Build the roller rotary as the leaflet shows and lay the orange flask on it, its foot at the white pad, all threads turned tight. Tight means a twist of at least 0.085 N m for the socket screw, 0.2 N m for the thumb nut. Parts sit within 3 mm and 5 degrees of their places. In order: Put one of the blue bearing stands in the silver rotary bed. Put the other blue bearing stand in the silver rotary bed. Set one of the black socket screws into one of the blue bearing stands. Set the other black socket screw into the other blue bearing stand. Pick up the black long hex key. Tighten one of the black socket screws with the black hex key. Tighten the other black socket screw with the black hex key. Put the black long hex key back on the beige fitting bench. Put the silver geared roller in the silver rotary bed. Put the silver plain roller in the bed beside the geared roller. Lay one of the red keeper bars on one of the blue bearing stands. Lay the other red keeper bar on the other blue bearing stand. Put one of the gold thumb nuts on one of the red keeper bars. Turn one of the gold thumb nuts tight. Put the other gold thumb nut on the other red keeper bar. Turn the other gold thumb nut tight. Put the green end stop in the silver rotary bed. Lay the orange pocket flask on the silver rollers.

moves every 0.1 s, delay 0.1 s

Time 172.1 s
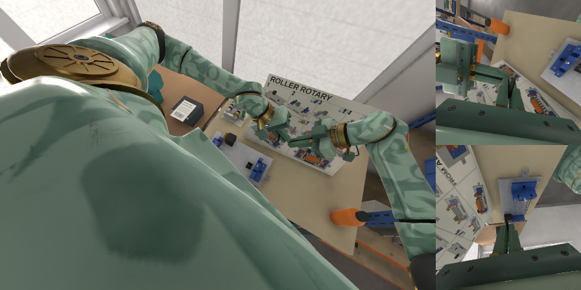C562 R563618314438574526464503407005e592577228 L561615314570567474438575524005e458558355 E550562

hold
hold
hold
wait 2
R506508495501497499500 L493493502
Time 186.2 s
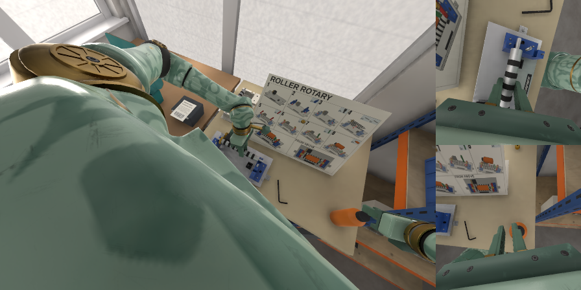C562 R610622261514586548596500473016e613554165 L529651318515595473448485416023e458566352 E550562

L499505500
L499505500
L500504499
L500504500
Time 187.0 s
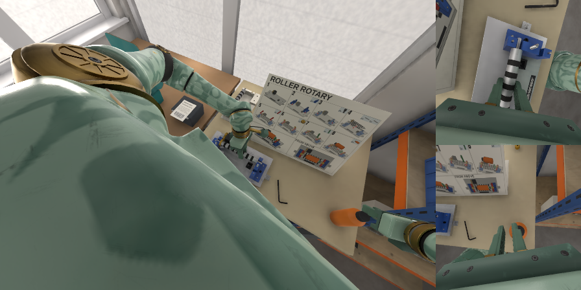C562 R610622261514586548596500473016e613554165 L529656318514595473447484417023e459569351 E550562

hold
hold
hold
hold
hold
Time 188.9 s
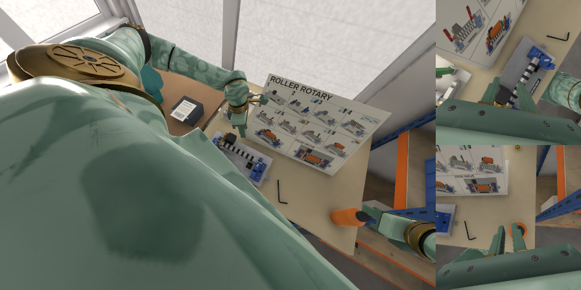C562 R610622261514586548596500473016e613554165 L529635338527595487482491402038e448557354 E550562

L499496563505466495500
L498498563505465496500
L497500564506465496500
L497503563506465495500
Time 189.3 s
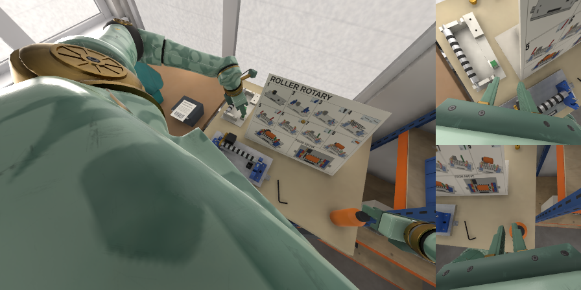C562 R610622261514586548596500473016e613554165 L529633366535593510534497406038e443555353 E550562

L497510561506466495500
L496517558506468496500
L495524551505471497500
L496527541504476497500
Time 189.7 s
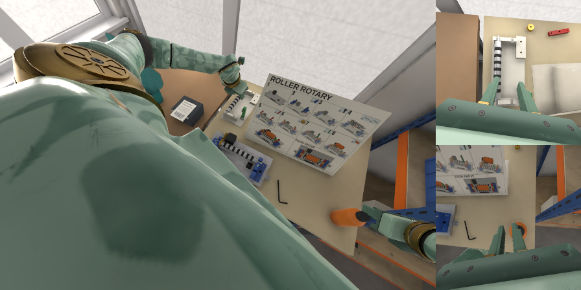C562 R610622261514586548596500473016e613554165 L528638392530589533575500433038e447560353 E550562

L498525525503485498500
L499520511502493499500
L499514503e508505499
L499508500
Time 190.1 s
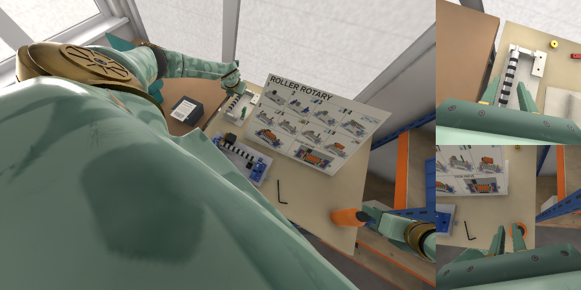C562 R610622261514586548596500473016e613554165 L528648402525588541586499449038e454567351 E550562

L500503500
hold
L500500499
hold
hold
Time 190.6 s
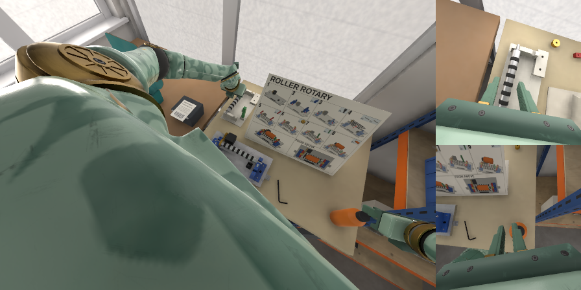C562 R610622261514586548596500473016e613554165 L528650402525587541586499449038e456568351 E550562

hold
hold
hold
L500500499
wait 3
L502511500500502501500
L504522500501504501500
L503524500501503500500
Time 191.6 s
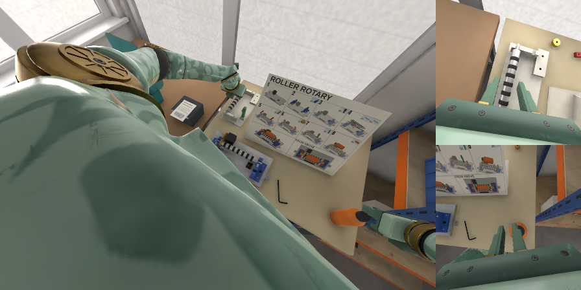C562 R610622261514586548596500473016e613554165 L528653402525588541585500447038e458571350 E550562

L501520500500502500500
L499512500
hold
hold
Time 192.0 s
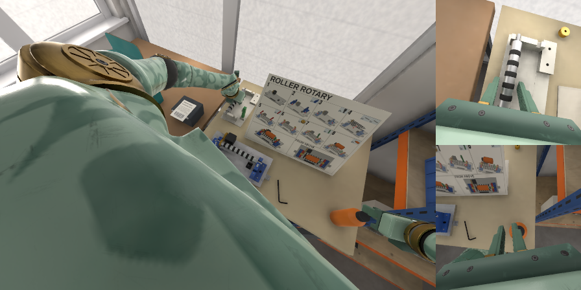C562 R610622261514586548596500473016e613554165 L529660402526588540583500445038e461574348 E550562

hold
L500499500500500500462
hold
hold
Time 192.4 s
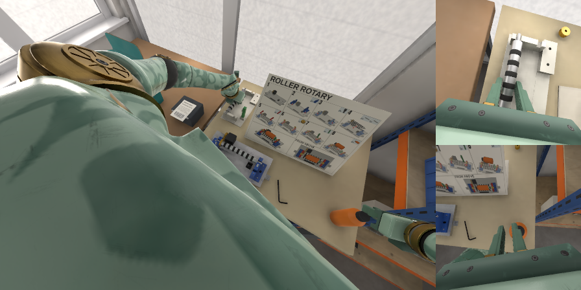C562 R610622261514586548596500473016e613554165 L529660402526588540583500445023e461574348 E550562

hold
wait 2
L500486499
L500472499500501500500
L499459501500503500500
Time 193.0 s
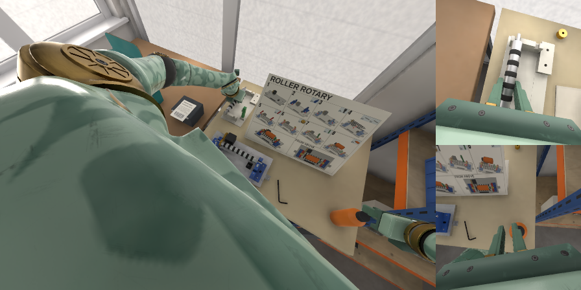C562 R610622261513586548596500473016e613554165 L529655402527588540583501444023e458571350 E550562

L498449501500506499500
L496442502500512499500
L493439501500517500500
L489441493500523500500
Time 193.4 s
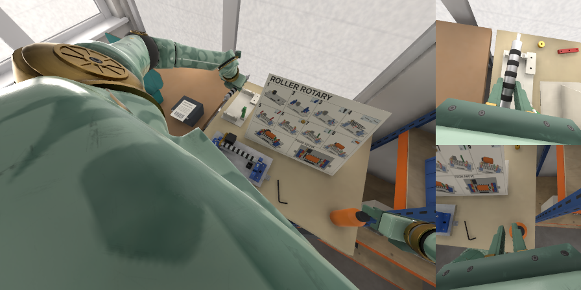C562 R610622261513586548596500473016e613554165 L527635403532587537575500434023e450561353 E550562

L485446482500529500500
L480461466500534500500
L477477453500537500500
L477491444500537500500
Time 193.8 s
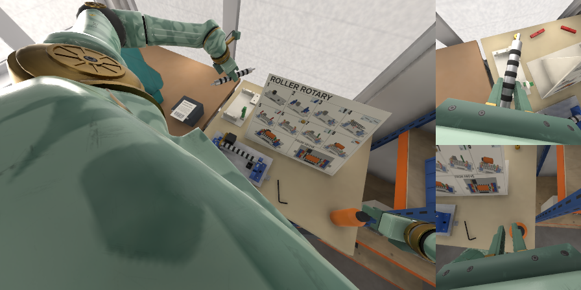C562 R610622261513586548596500473016e613554165 L520616392544588520539501408023e434547352 E550562

L478499439499536500500
L482506437499533500500
L488512437499530500500
L496518438500525500500
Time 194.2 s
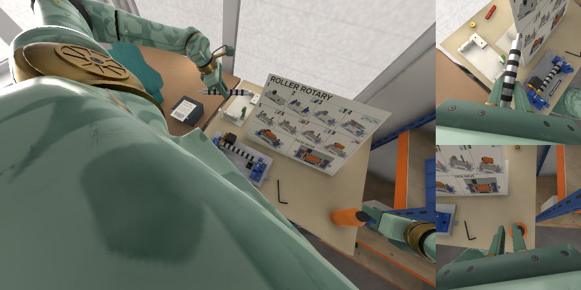C562 R610622261514586548596500473016e613554165 L510617362548588493484501401023e421539346 E550562

L503522439500519500500
L509525441499515500500
L512526444499512500500
L513527444500510500500
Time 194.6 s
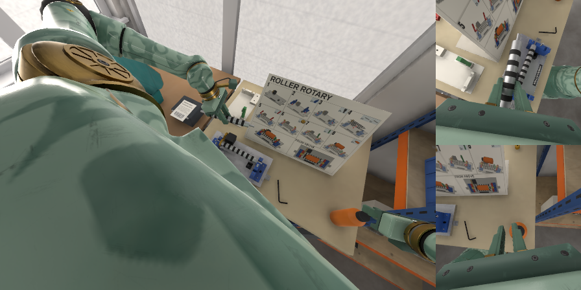C562 R610622261514586548596500473016e613554165 L513627340545587483462501407023e423542347 E550562

L513527445500510500500e522528506
L512527449500509500500
L510527457500508500500
L506525472499505500500
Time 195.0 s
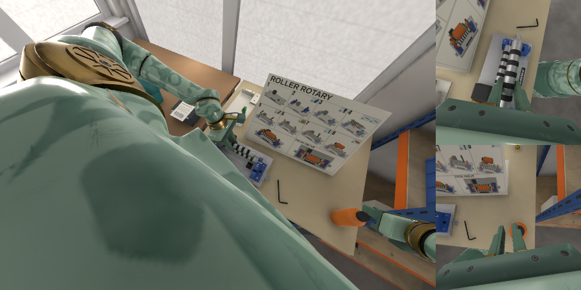C562 R610621261514586548596500473016e613554165 L518640315542587476448501414023e434558349 E550562

L502521488500502500500
L500514497500501500500
L499507499
L500502500
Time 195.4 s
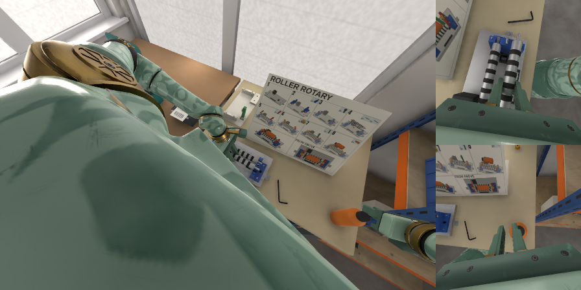C562 R610621261514586548596500473016e613554165 L519647311541587474446501416023e437563348 E550562

L500500500
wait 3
L500500500
L500503500
L500505499
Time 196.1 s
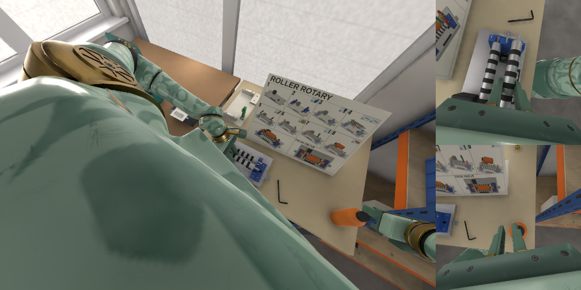C562 R610621261514586548596500473016e613554165 L519648311541587474446501416023e437564348 E550562

L500505498500499500500
L500504499
L499504500
L499505500
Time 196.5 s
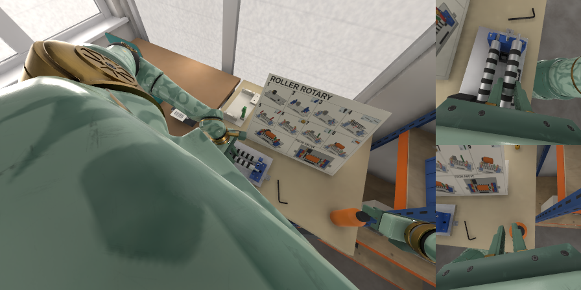C562 R610621261514586548596500473016e613554165 L519650311542587475447501415023e438565348 E550562

L500505499
L500505499
L500505500
L499505500
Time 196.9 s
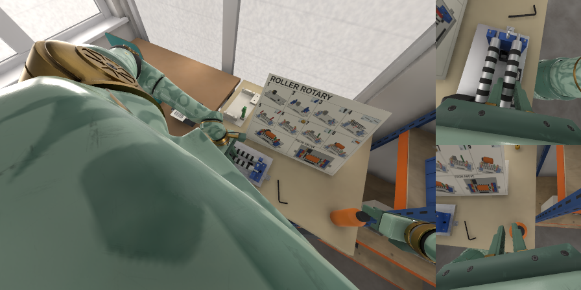C562 R610621261514586548596500473016e613554165 L519653311542587475447501415023e438567347 E550562

L499504500
L500504500
L500504500
L500499500
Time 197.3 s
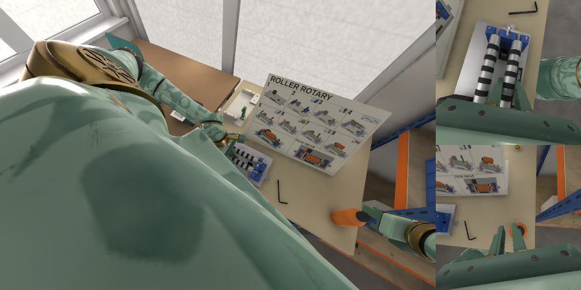C562 R610621261514586548596500473016e613554165 L519655311541587475447501415023e439568347 E550562

hold
hold
hold
hold
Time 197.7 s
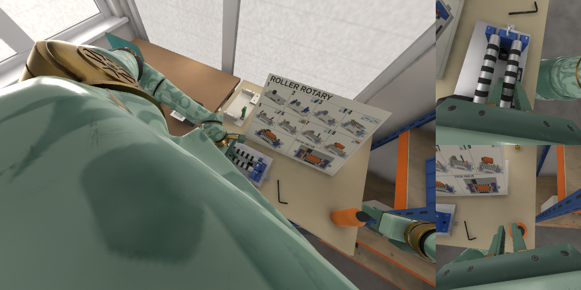C562 R610621261514586548596500473016e613554165 L519655311541587474447501415023e439568347 E550562

hold
L500499500500500500510
L500500501500500500509
L499500500
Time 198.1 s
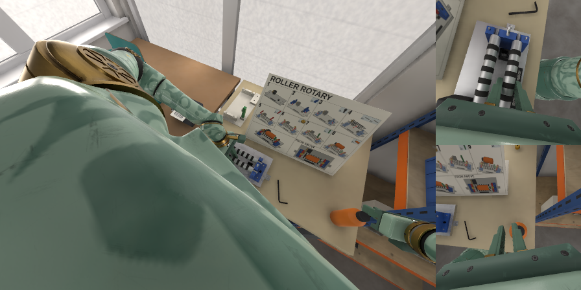C562 R610621261514586548596500473016e613554165 L519655311541587475447501415033e439568347 E550562

hold
hold
hold
hold
R495492507 L500487500
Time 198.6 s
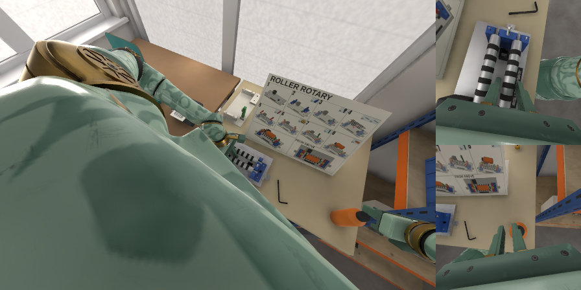C562 R610621261514586548596500473016e613554165 L519655311541587475447501415032e439568347 E550562

R490484517 L503474500
R484477526 L513465499
R480470533 L525461497
R478466537 L535463496
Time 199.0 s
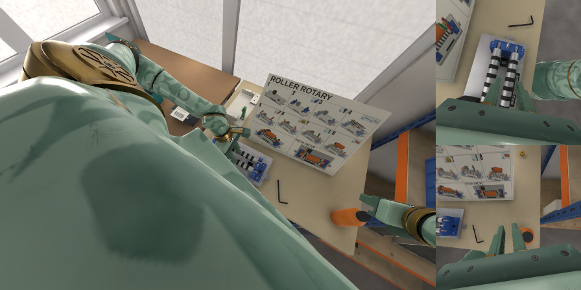C562 R605614269513587548596500473016e615553172 L523643311542587475447501415032e438564348 E550562

R478466538 L538469496
R479468535 L531477496
R481472530e501487538 L521485497
R485479522e500487528 L512490498
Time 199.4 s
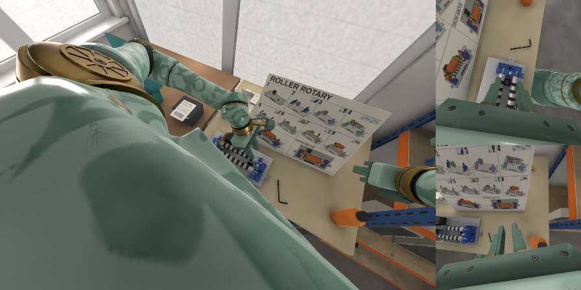C562 R596600285513587548596500473016e617550190 L537631309541588475447501415032e449565351 E550562

R491486514 L506494499
R495492508 L503497499
R497495504
hold
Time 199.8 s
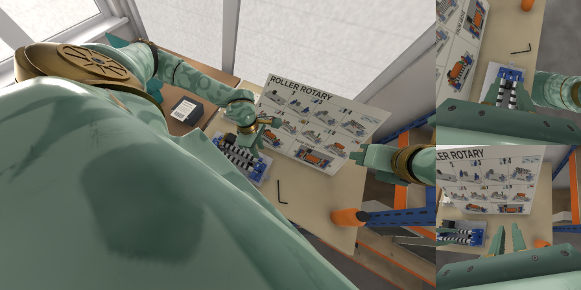C562 R592594291514587548596500474016e617546199 L540629309541588475447501415032e452565351 E550562

L500500500
R500500500500501500500
R500500500
hold
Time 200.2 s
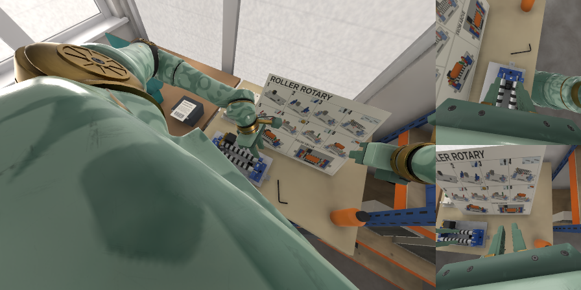C562 R592594291514587548596500473016e617545200 L540629309541588475447501415032e452565351 E550562

hold
B500499503
B501498509
B501498516
B501497523
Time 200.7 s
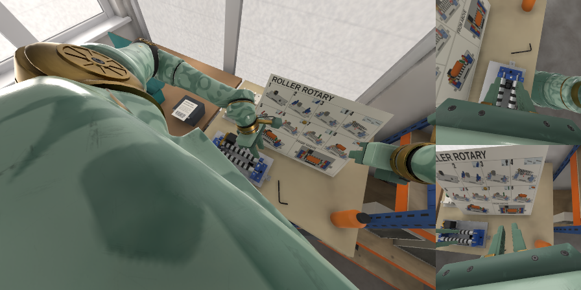C562 R592594291514587548596500473016e617545200 L540629309541588475447501415032e452565352 E550562

B502495530
B502494536
B503493541
B503492547
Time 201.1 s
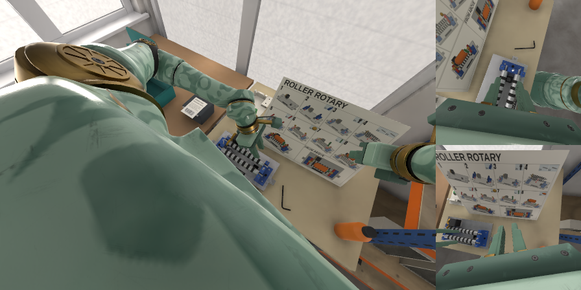C562 R592594291514587548596500473016e616545198 L540629309541588475447501415032e454565352 E550562

B503492553
B504491558
B504490563
B505489567
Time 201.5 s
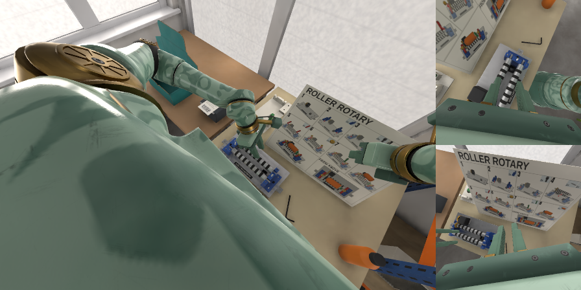C562 R592594291514587548596500473016e616545197 L540629309541588475447501415032e455565353 E550562

B505489571
B505488574
B505488577
B506488580
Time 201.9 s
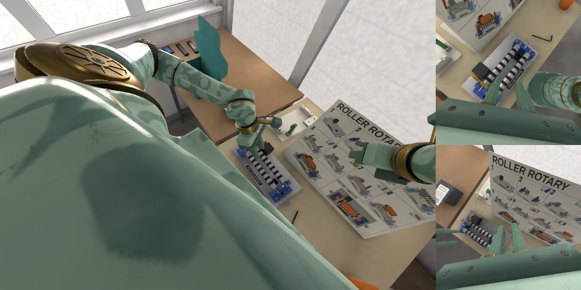C562 R592594291514587548596500473016e617545200 L540629309541588475447501415032e452565351 E550562

B506487581
B506487582
B506487584
B506486584
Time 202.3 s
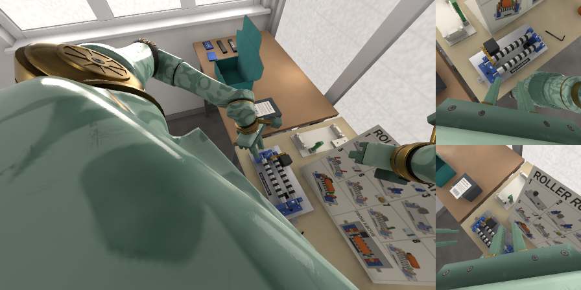C562 R592594291514587548596500473016e615545197 L540629309541588475447501415032e455565353 E550562

B505487583
B505487582
B506487581
B506487579
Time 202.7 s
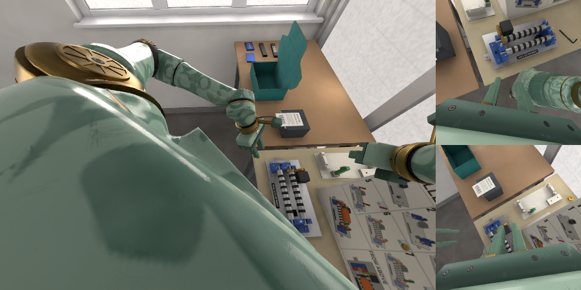C562 R592594291514587548596500473016e617545200 L540629309541588475447501415032e452565352 E550562

B505488576
B505489573
B505489570
B505489566
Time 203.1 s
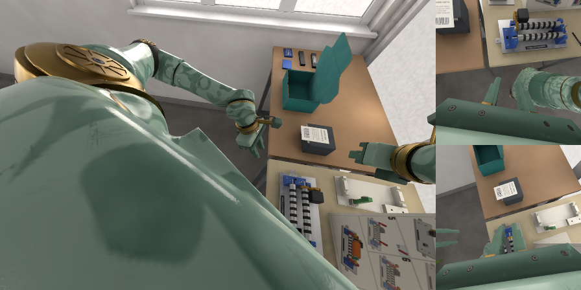C562 R592594291514587548596500473016e616545197 L540629309541588475447501415032e455565353 E550562

B504490561
B503491556
B503492552
B503493546
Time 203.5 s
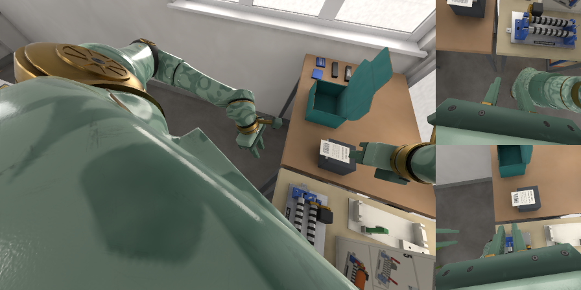C562 R592594291514587548596500473016e616545198 L540629309541588475447501415032e454565353 E550562

B503493540
B503494534
B502496527
B501497521
